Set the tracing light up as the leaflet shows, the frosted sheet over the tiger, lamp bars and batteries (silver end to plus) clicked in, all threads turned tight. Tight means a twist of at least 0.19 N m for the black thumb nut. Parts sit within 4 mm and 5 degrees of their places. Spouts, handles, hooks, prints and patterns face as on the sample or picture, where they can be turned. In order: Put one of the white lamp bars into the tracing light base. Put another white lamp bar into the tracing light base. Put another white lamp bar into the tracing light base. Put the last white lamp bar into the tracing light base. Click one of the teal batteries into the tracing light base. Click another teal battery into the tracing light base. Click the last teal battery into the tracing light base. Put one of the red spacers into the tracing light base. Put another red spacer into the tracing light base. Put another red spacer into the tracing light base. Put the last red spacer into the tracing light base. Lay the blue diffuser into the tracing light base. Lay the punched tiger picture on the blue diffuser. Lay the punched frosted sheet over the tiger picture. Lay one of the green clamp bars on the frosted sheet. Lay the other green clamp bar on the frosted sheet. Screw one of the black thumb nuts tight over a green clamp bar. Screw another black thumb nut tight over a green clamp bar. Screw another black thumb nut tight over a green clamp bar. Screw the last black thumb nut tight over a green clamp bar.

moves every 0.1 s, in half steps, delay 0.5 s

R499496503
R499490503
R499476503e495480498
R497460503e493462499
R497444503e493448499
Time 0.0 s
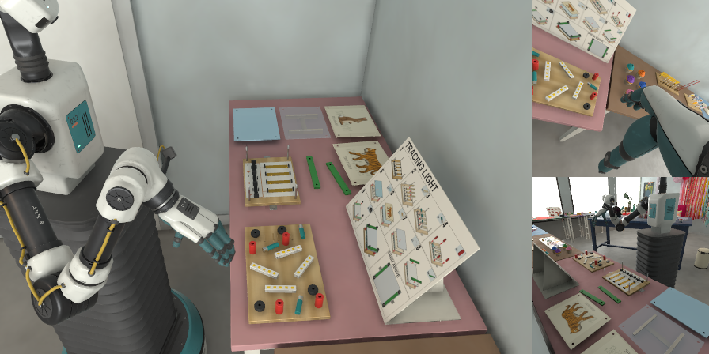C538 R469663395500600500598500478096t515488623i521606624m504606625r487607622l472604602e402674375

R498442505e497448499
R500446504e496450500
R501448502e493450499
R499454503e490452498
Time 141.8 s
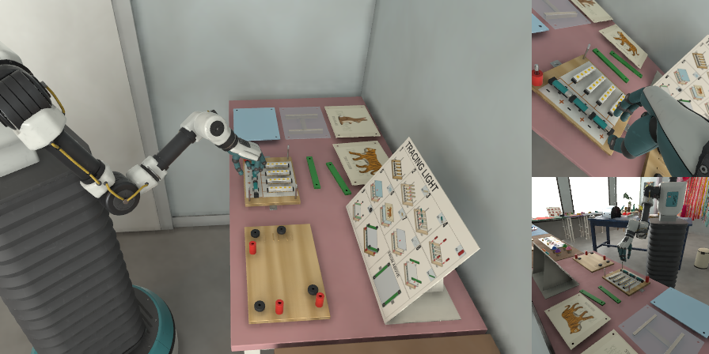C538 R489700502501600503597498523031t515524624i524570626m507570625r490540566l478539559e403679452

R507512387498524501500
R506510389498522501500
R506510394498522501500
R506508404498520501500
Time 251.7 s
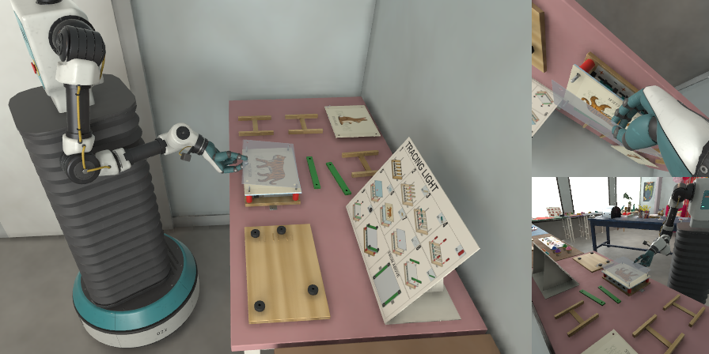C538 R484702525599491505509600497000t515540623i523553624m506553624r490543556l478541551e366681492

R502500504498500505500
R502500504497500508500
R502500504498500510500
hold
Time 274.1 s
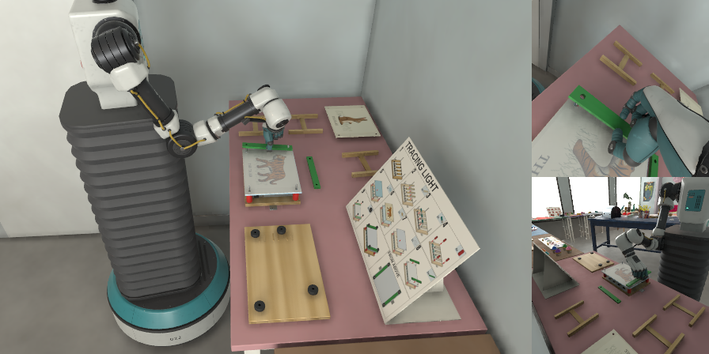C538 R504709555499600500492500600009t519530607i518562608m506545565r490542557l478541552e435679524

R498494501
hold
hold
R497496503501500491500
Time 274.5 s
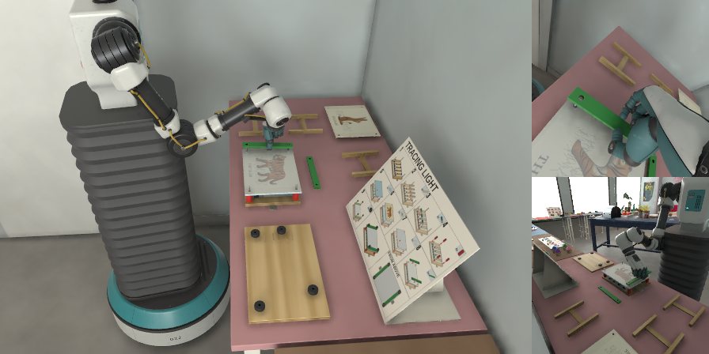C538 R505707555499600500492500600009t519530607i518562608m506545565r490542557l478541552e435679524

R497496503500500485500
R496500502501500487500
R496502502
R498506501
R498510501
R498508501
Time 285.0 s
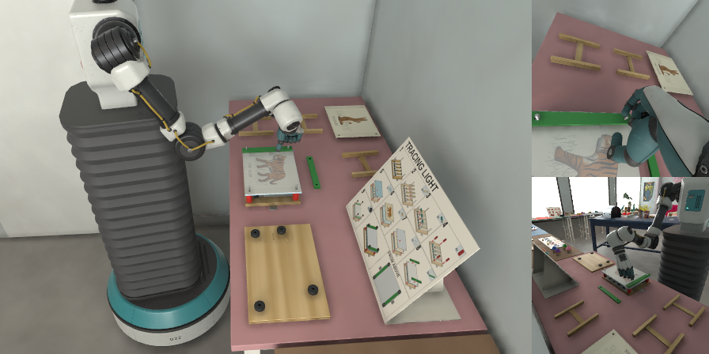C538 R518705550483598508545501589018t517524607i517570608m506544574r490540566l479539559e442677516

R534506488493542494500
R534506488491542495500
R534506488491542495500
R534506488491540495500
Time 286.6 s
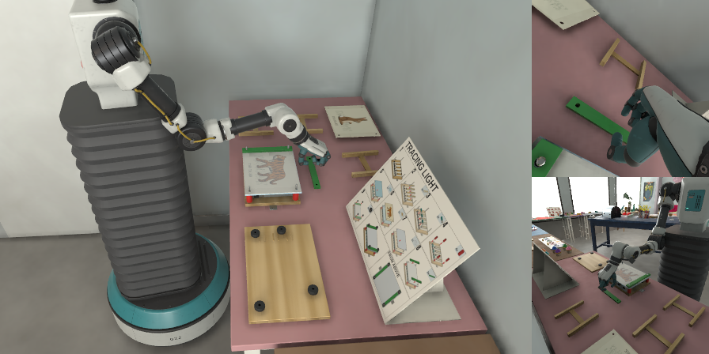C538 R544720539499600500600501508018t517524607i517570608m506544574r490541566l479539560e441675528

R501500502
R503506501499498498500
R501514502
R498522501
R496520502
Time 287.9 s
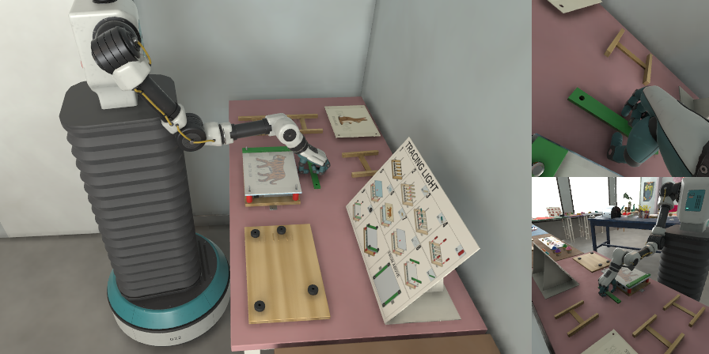C538 R544727539500600500600500508018t517524607i517570608m506544574r490541566l479539560e441675528

Rt500502500i500495500
Rt500502500i501495500
R498498501i500499500
Rt500500499i500499499
Rt500502498i500497498m500500497r500500497l500500498
Ri501496498
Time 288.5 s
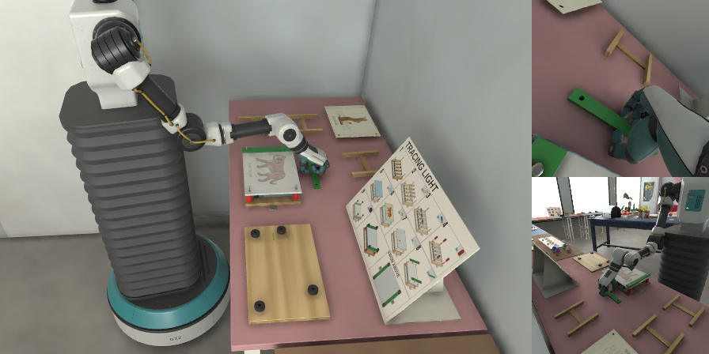C538 R545727539500600500600500508011t517528607i517565608m506543574r490541566l479539560e441675528

Rt501503499i501495499m500500497r500500497l501500497
Rm500500497r500500497l501501497
Rt500503499m500500497
Rm500500497r500500497l500500498
Ri501495498m500500497r500501497l500500498
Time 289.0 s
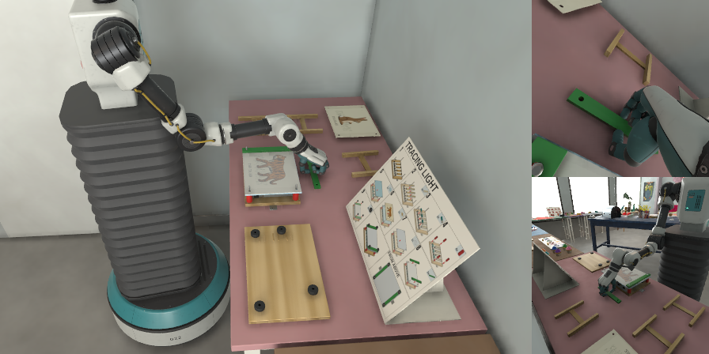C538 R545727539500600500600500508009t517529606i518563608m506544573r490540564l479539559e441675528

R497490503
R497474503m500500497r500501498l500501498
R496454500500498500500
R493434494500494500500
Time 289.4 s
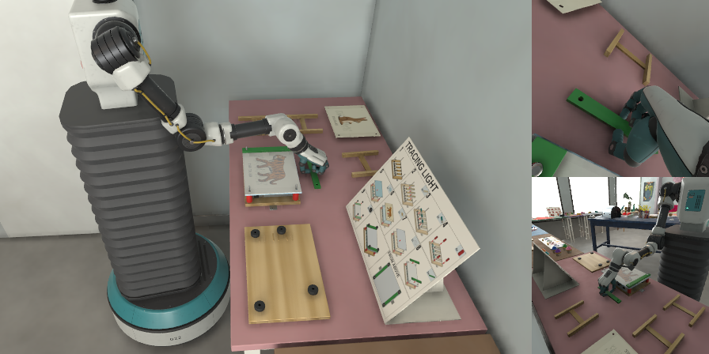C538 R545727539500600500600500508008t518530607i518562608m506544569r490540561l479540555e441675528

R486428486500484500500
R477434477500472500500
R467452468500462500500
R466468464500458500500
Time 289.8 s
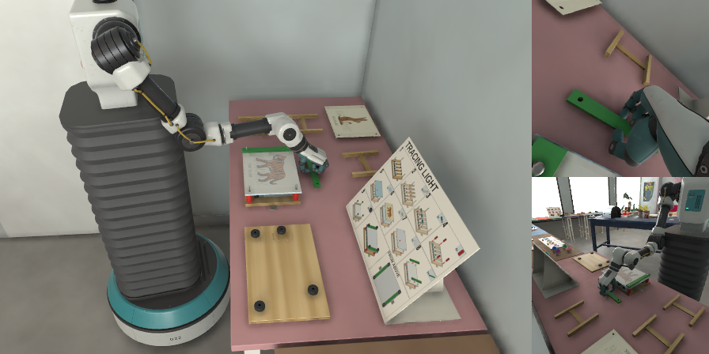C538 R544725539500600500600500508008t518530607i518563608m506544566r490541558l479540553e441675528

R463480463500458500500
R464488465501458502500
R464490465501456502500
R466490464500456500500
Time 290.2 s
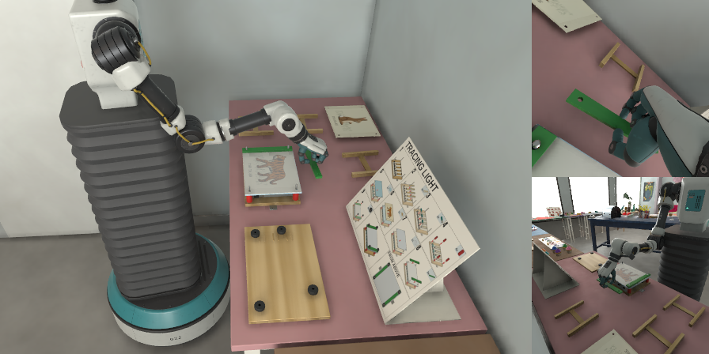C538 R541712536500600500598500521008t518530607i518563608m506544565r490541558l478541552e440677522

R465490462500456500500
R466490464500458500500
R464490465501458502500
R464490465501458502500
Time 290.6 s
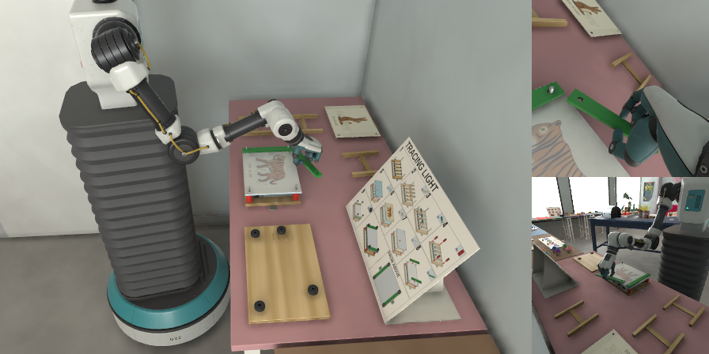C538 R535709528500600500588500548008t518530607i518563608m506544565r490541558l478541552e438679509

R466490464500458500500
R466490464500458500500
R466492464500458500500
R466490464501458502500
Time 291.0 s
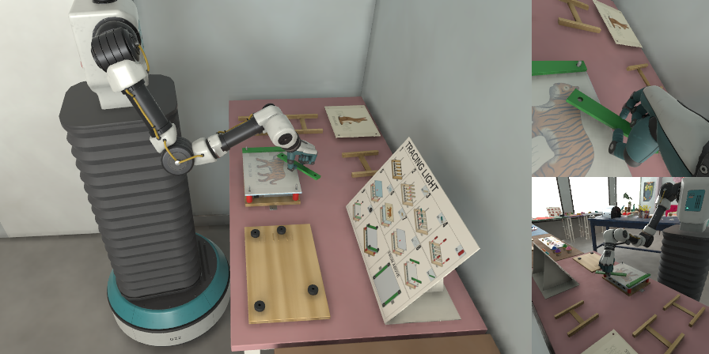C538 R528707521500600500570500572008t518530607i518563608m506544565r490541558l478541552e436677494

R466490464501458502500
R466490464501458502500
R464492465500456500500
R464492465500456500500
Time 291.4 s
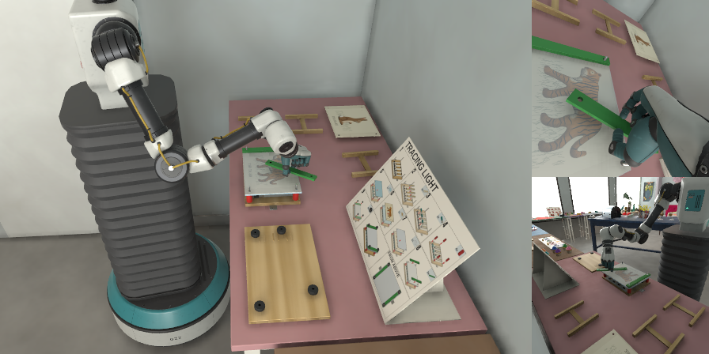C538 R522706514500600500546500589008t518530607i518563608m506544565r490541558l478541552e436673481

R467496468500462500500
R474504474501468502500
R482508483501478502500
hold
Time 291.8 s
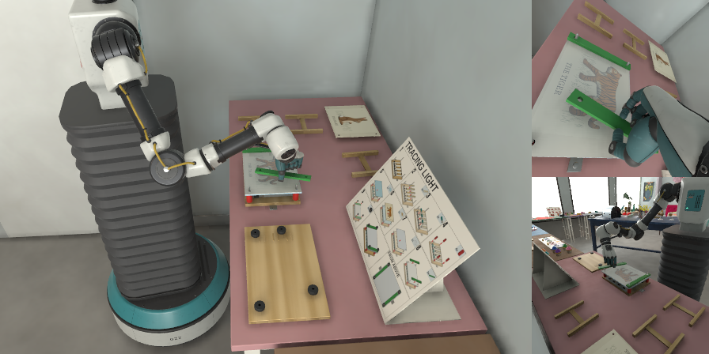C538 R515705507500600500519500598008t518530607i518563608m506544565r490541558l478541552e436668472

R497498499
hold
hold
R497506503498502501500
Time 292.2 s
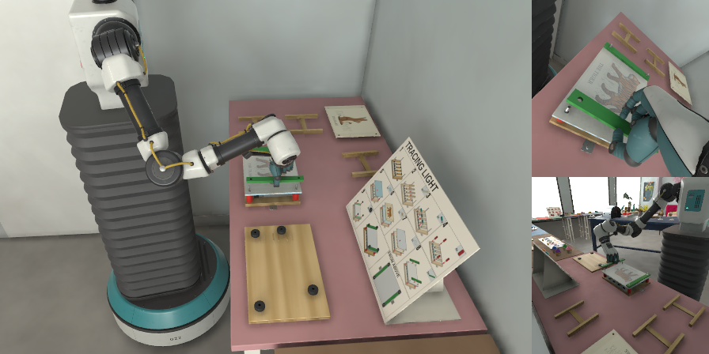C538 R509705500500600500494500600008t518530607i518563608m506544565r490541558l478541552e436665468

R497514503497504503500
R497518503
R499512503
R499506503
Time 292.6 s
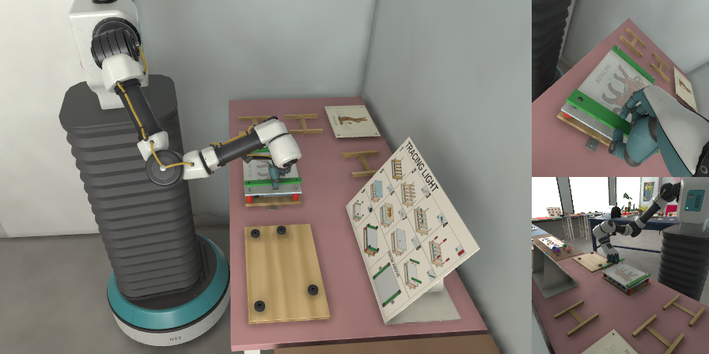C538 R509706500500600500492499600008t518530607i518563608m506544565r490541558l478541552e436665468

hold
R498498501
hold
hold
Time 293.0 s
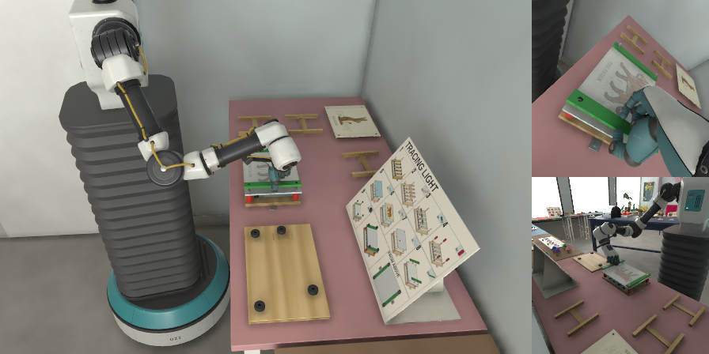C538 R509709500498600499493500600008t518530607i518563608m506544565r490541558l478541552e436666469

R499504503
R499510503t501502499m500501500r500501499l500501500
R499514503
R498514501
R498510501
R498508501
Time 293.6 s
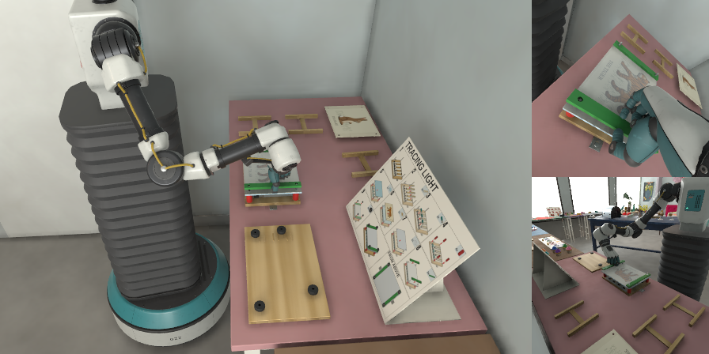C538 R509709500498600499493501600008t518530607i518563608m506544565r490541558l478541552e436667470

hold
hold
hold
hold
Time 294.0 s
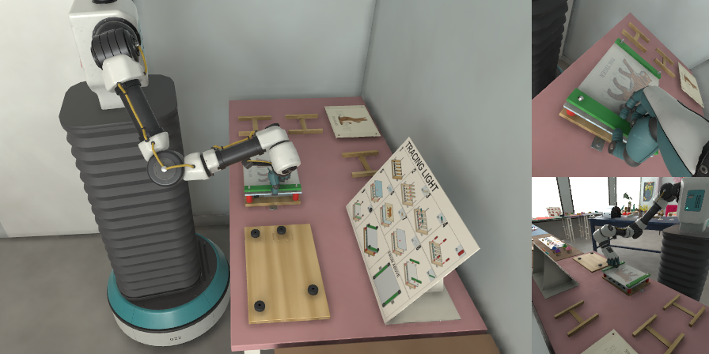C538 R509712500498600499493501600009t519530607i518562608m506544565r490542557l478542552e436668471

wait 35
Rt499502499i500495498
hold
hold
hold
hold
hold
hold
hold
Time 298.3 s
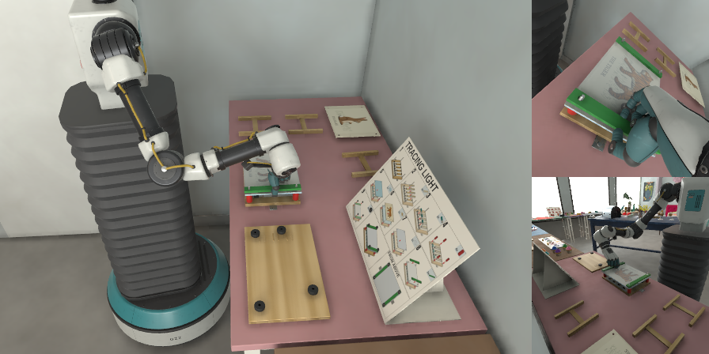C538 R508713500498600499493501600008t518530606i518562607m506545565r490542557l478542552e436668471

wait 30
Rt498502499
hold
hold
hold
hold
hold
hold
hold
hold
hold
hold
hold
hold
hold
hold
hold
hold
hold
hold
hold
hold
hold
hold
R499498503t500501499i501496499
R499496503i500499500
Rt500499500i500501500
R498494501t500497501i500503500
R498482501t499494501i499505499
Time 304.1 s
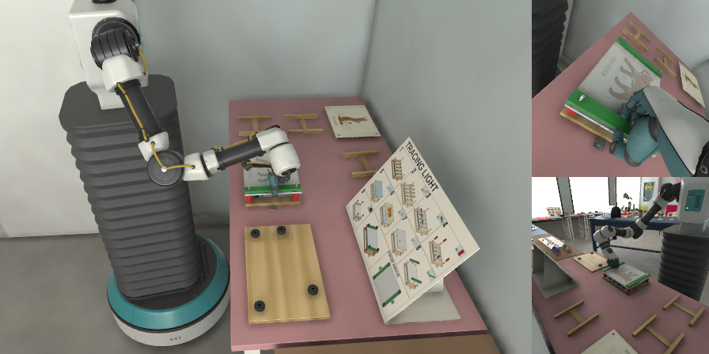C538 R508713500498600499493500600008t517530607i518562608m506545565r490542557l478542552e436668471

R499466503t499493499i499507499m500499504r500499504l500500502
R499452503t499496499i499505500m500500506l501498505
R499446503t500499499m500500506r500499503l500499503
R498460501m500500506r500498504l500500503
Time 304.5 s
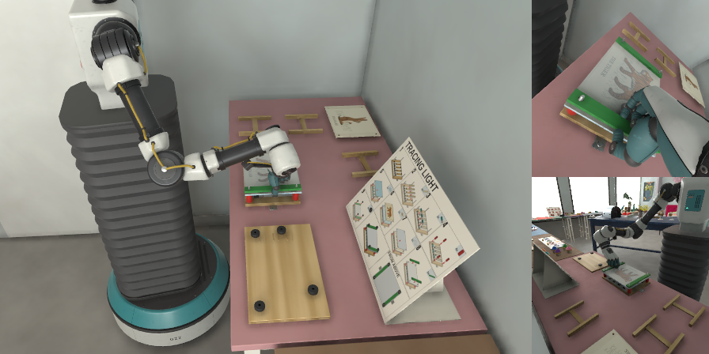C538 R508713500498600499493500600011t517529607i518564608m506545565r490542557l478542552e436668471

Rl500500502
Rr500499503
Rr500500502
Rl500500501
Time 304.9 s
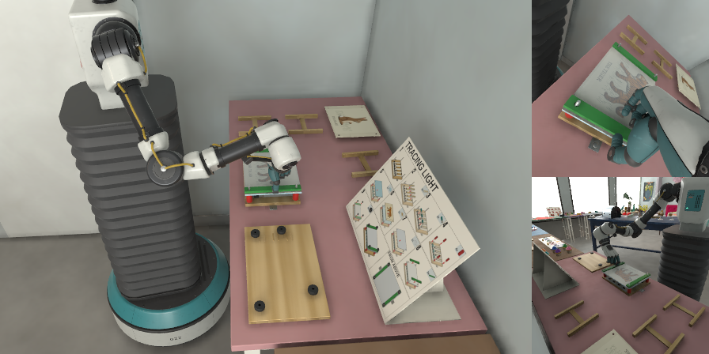C538 R509705500498600499493501600019t516523606i517570608m506544570r490541561l478540556e436665468

Rt500500501i500501502m500500501
Rt501495509i500508511m499501512
Rt501483517i501521517m498513534
Rt501471516i504530514m499544548r500500501l501499501
Rt499471508i507525505m501558538
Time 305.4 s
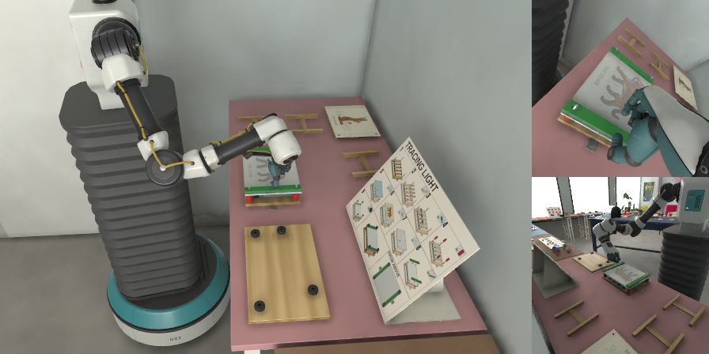C538 R508703500498600499493501600019t517523606i517570608m506544574r490540565l478540558e437664467

Rm502548517r500501501
Rt498491498i504504499m502526502
hold
hold
hold
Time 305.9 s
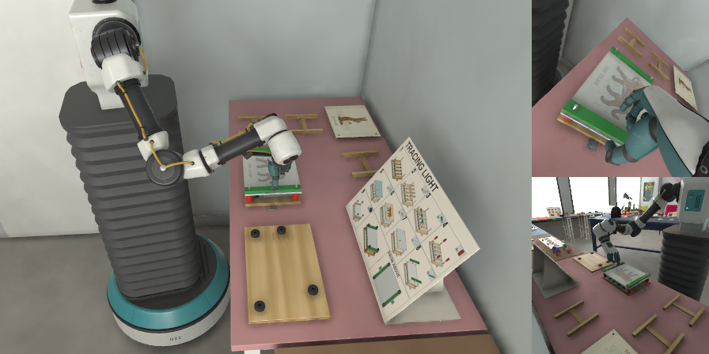C538 R508703500498600499493501600067t518501625i519598626m504568618r490540566l479540559e437664467

R501486491500508500500t499517502i500488501m500489500
R504478479500516500500
R510482461499528498500i500487500m500489499
R514496449500534500500t500509500i500490500m500489500
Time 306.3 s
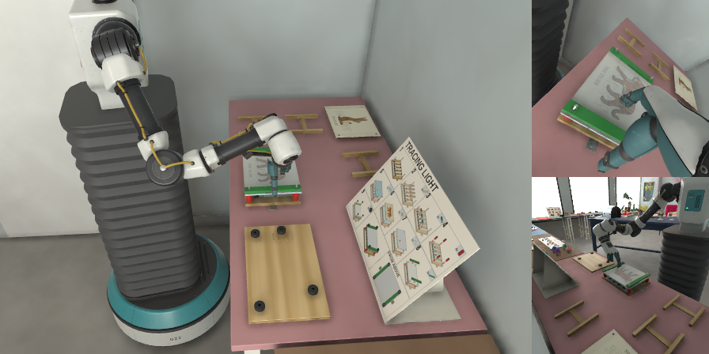C538 R508703500498600499493501600096t516488623i524605625m507606626r490540566l479539560e437664467

R514502440500540500500t500509499i500488500m500488500
R516504439500542500500t500510499i500488500m500488500
R515504442499542498500t500510500i500489500m500488500
R515504442499540498500t500505500i500497500
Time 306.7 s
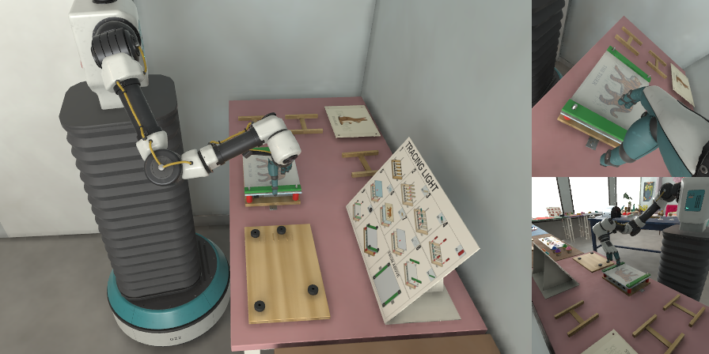C538 R509701497498600499500501600078t515502625i524594626m507596626r490540566l479539560e435661462

R515504442499540498500t500503500i500498500m500498500r500500499l500500499
R515504442499540498500t500502500i500495500m500496500r499500500l500499500
R514504440499542498500t500503500i500495500m500496500l500499500
R516504439499542498500t500504500l500500501
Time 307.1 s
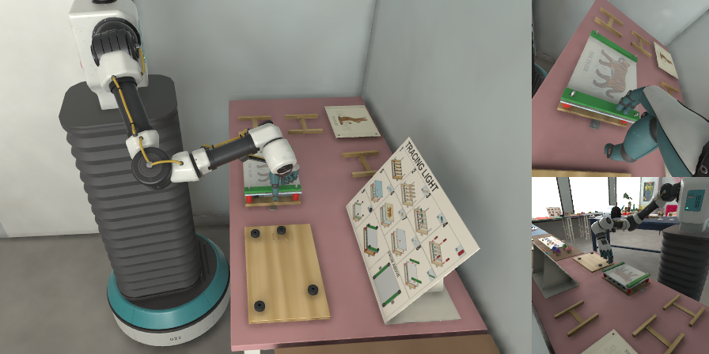C538 R512702486498600500527501596053t515513624i524580626m507582625r490540566l479539560e430653452

R516504439500542500500i500498500l500501500
R515504442500540500500t500508499i499496499m500497499r500500497l501501498
R515504442499540498500t500501500i499500500m500499500r501500500l501500500
R515504442499540498500i500501500
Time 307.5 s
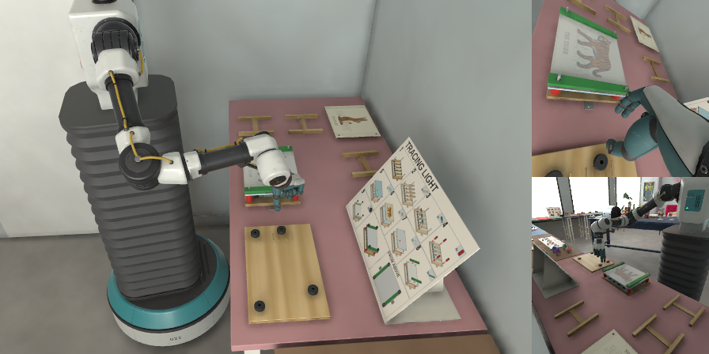C538 R516703474499600500552501585043t515518624i524575626m506576625r490540566l479539559e426646445

R515504442499542498500l500500501
R515504442500542500500
R515504442498542501500
R515504442498540501500
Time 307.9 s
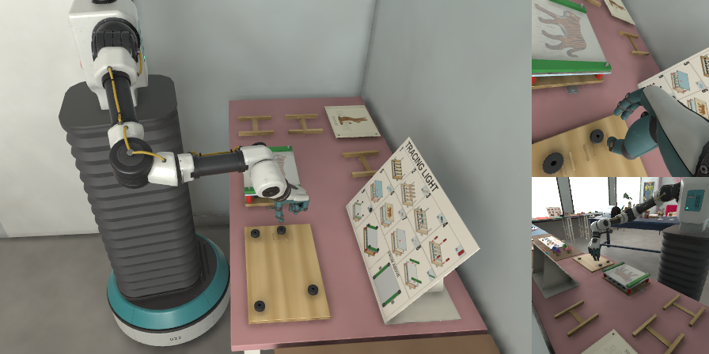C538 R519705462499600501574500568032t515523624i523570625m506572625r490540565l479539559e424640441

R515504442497540499500
R515504442499542498500
R515504442499542498500
R515504442498542501500
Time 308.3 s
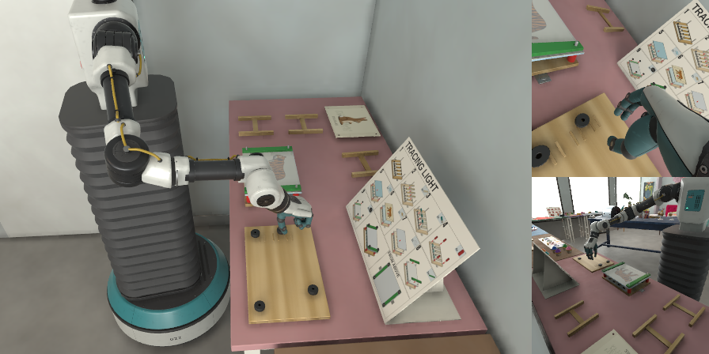C538 R522706450500600501590500544035t515522624i524572625m506572625r491540566l479539560e423639440

R515504442498540501500
R517502441497540499500
R515504442497540499500
R515504442500542500500
